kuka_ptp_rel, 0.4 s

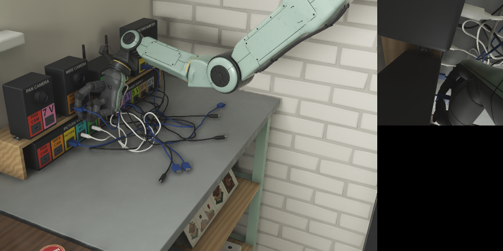R joints 12 37 59 45 -91 107, 764 66 126, 37 92 -15, -17 -9 -98, 0, tips 20 42 130, 25 66 133, 8 54 76, -14 52 67. Torso joints 693. Base. Camera -47 1004 707, 39 -80 -46, -90 -45 2

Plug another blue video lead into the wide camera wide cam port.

PTP_REL {A1 -0.04, A2 0.78, A3 -1.49, A4 -0.02, A5 0.51, A6 -0.45}
